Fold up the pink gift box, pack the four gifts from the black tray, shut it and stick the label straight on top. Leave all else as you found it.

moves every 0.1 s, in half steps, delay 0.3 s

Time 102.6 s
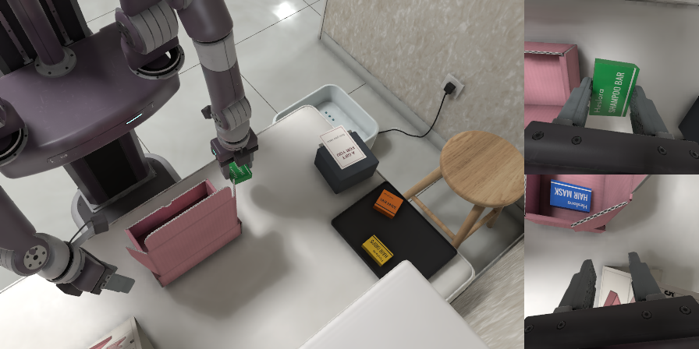C561 R438719313542590507578468446044e393608339 L485737383502600500582498557050e469614401

L453546407
L474572439
L488584473
L496576492
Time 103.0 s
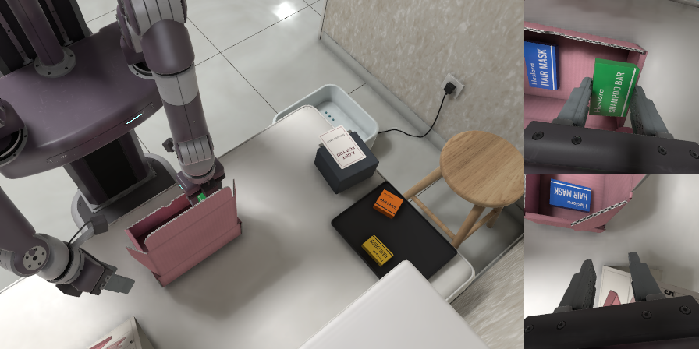C561 R438719313542590507578468446044e393608339 L471742362501600501580499560050e461621387

L497556500
L499530502
hold
L499500502500500500497
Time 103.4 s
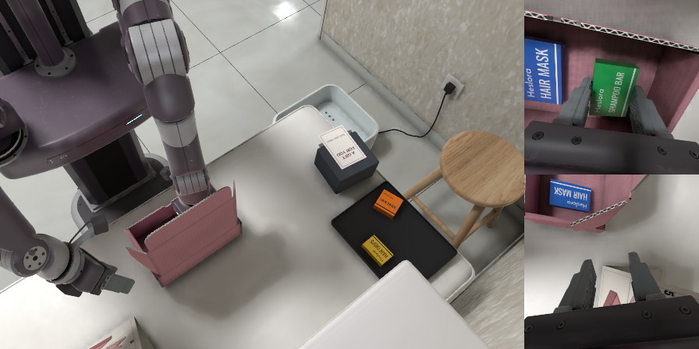C561 R438719313542590507578468446044e393608339 L469758359500600500580500560050e463634378

hold
hold
hold
L499500502500500500497
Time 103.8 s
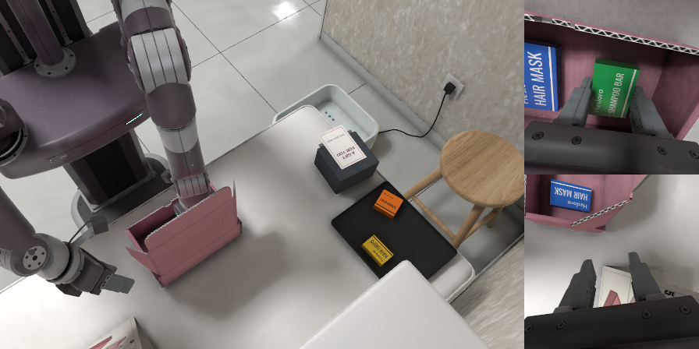C561 R438719313542590507578468446044e393608339 L469759359500600500580499560050e463635378

hold
hold
L499500502499500502515
hold
hold
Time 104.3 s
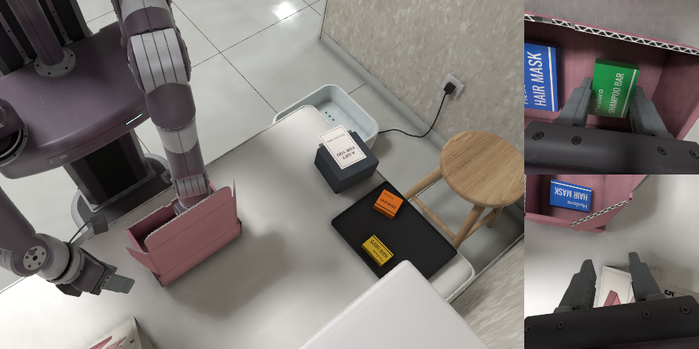C561 R438719313542590507578468446044e393608339 L469759359501600501580499560050e463635377

hold
L500494500
L499472502
L497446508
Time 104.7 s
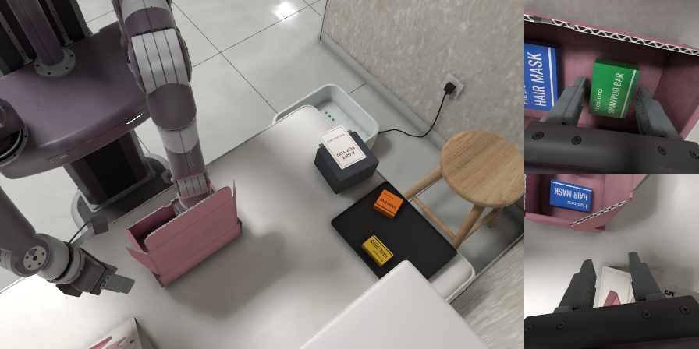C561 R438719313542590507578468446044e393608339 L469759359500600500580500560065e463635378

L496418525
L501404544
L527426572500498500500
L558462594
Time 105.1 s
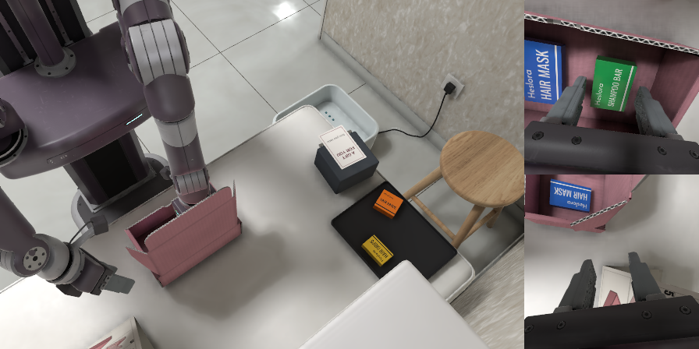C561 R438719313542590507578468446044e393608339 L469752360500600500580500560065e461626383

L587488593502494501500
L604498581503490500500
L617500561501490498500
L625498542499488494500
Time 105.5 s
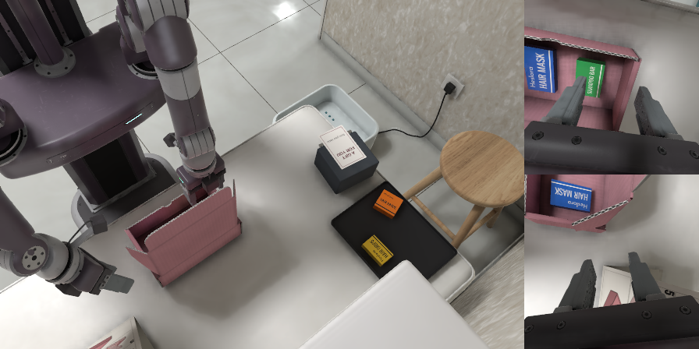C561 R438719313542590507578468446044e393608338 L477739375500600499579501561065e468616397

L630496516496488492500
L636496495496488489500
L638494486494488488500
L639494485494488488500
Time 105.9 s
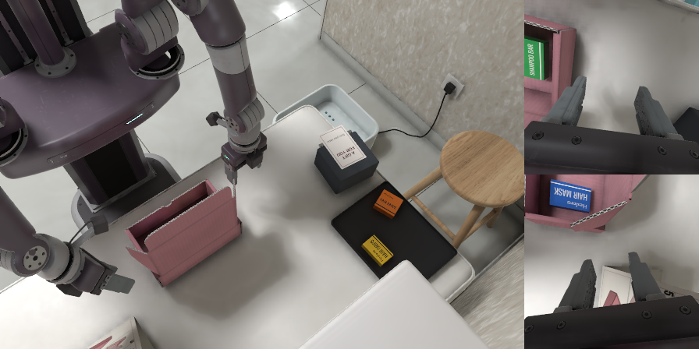C561 R438719313542590507578468446044e393608338 L502739386501600498574501568065e482618405

L639494485493488487500
L638494483493488487500
L639492482493488487500
L639494482493488487500
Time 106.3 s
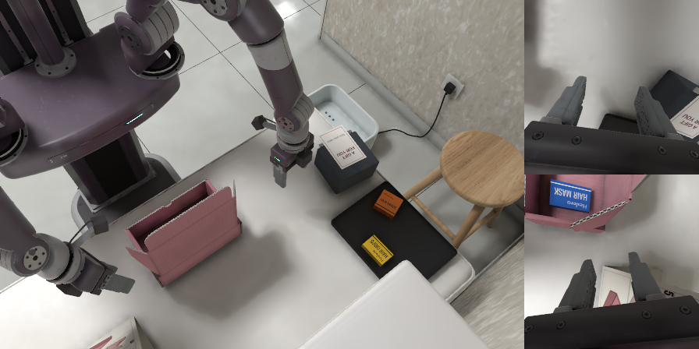C561 R438719313542590507578468446044e393608339 L531738383508600494568499573065e494625406

L635502484491490488500
L631516486493490489500
L621544485495492491500
L604566487496494492500
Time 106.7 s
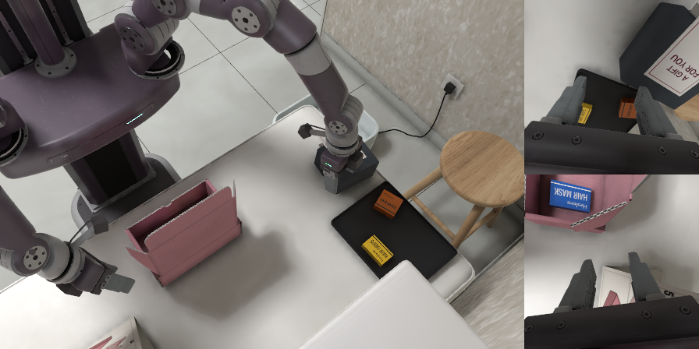C561 R438719313542590507578468446044e393608339 L560737379516598490561499579065e505636407

L562550493497496495500
L521518499
hold
hold
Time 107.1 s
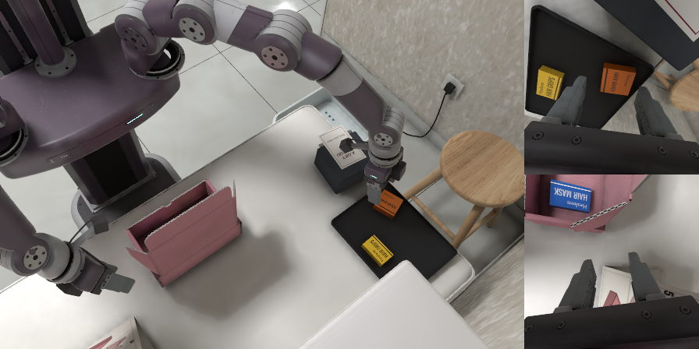C561 R438719313542590507578468446044e393608339 L583747376520597488557499582065e515659406

L500528503500500497497
L503554505
L501556506500500500497
L500538503
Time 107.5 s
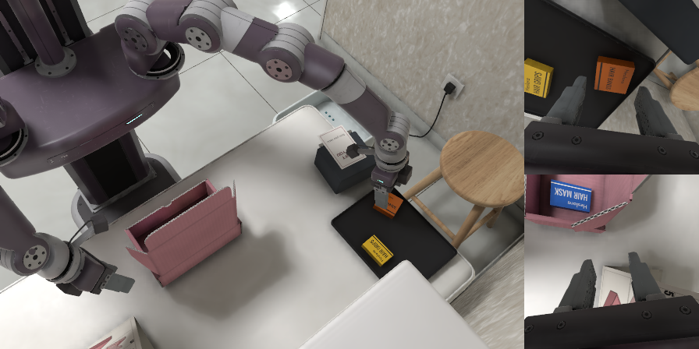C561 R438719313542590507578468446044e393608339 L585747376522597487557499582064e516661406

L499520502501500498497
L497510500
L497502500498500499497
L497498500
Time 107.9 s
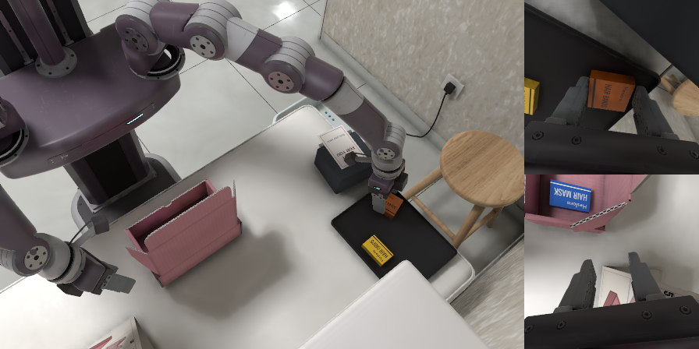C561 R438719313542590507578468446044e393608339 L585758376521597487557499582055e516669406

L497498500500500500500
L497498500500500500497
hold
L497498500500500500500
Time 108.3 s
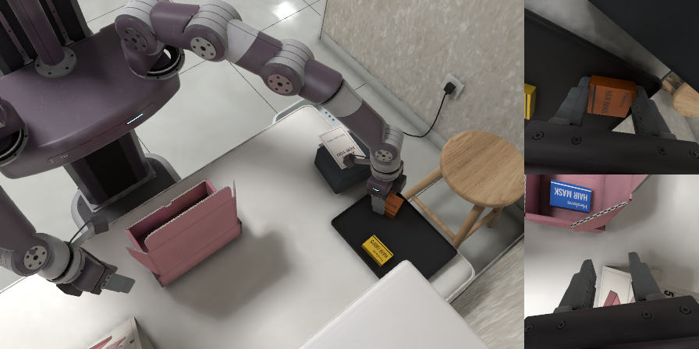C561 R438719313542590507578468446044e393608339 L585759376522597487557498582054e516669406

hold
hold
L497460500
L492422501
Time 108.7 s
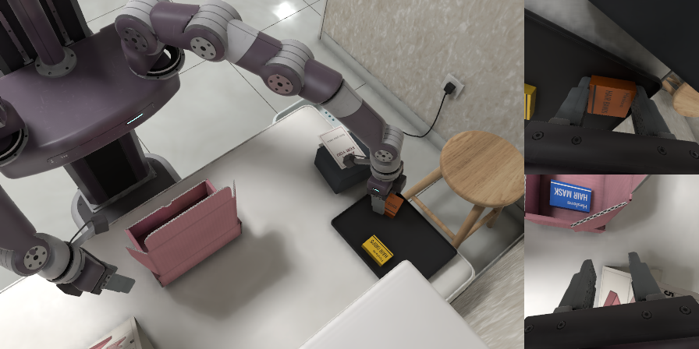C561 R438719313542590507578468446044e393608339 L585759376522597487557498582054e516669406

L466400504500502500500
L435404508503504502500
L406420513503506505500
L388446516505508507500
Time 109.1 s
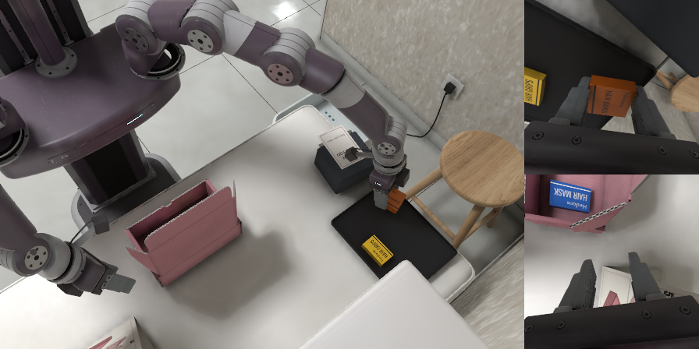C561 R438719313542591507578468446044e393608339 L583747377522597487557498582054e514656406

L376472519507510508500
L369488522505512509500
L366496525507512511500
L365498524507512511500
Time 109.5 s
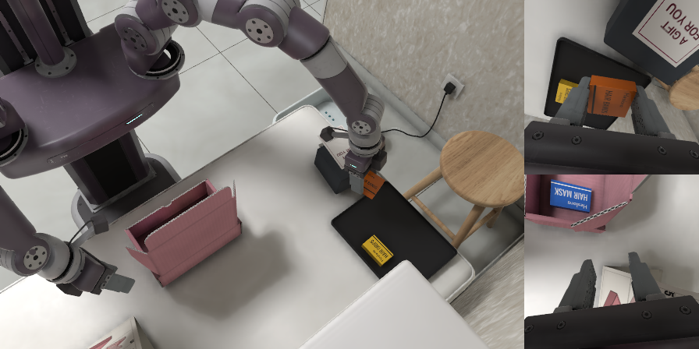C561 R438719313542590507578468446044e393608339 L561735380519598489562497579054e503633408

L365498524508512509500
L365498524508512509500
L365498524507512511500
L366498525507512511500
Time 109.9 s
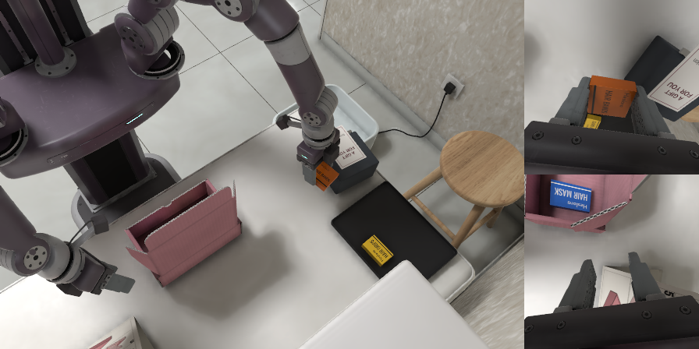C561 R438719313542590507578468446044e393608339 L533735384512599492569497573054e491622408

L367498523507512511500
L367500518507512511500
L371500493505512509500
L379498463505510507500
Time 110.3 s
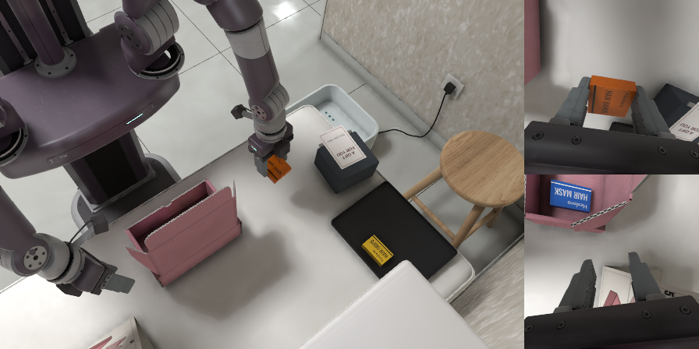C561 R438719313542590507578468446044e393608339 L505735389506600496575498566054e479615409

L388498438503506505500
L395498423502504504500
L400500414
L402500411
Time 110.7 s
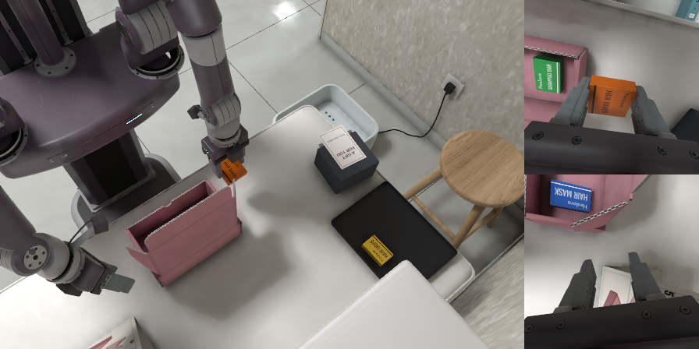C561 R438719313542590507578468446044e393608338 L480735382502600500579498561054e466612402

L404500409
L409504408
L431528410
L457556418
